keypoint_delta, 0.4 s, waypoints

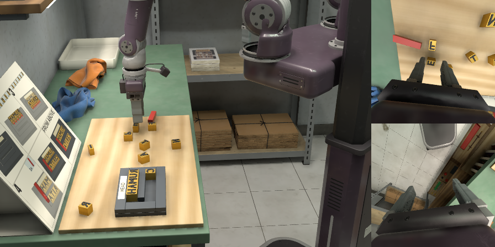R 232 476 1580, 0 100 0, -73 0 -69, 94. L -155 608 1304, 1 100 -1, 0 -1 -100, 40. Base. Camera 675, -1 44 90, 100 2 0

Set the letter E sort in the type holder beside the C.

R500500500500500499500500499 L500502504496499502499499502 B500500500
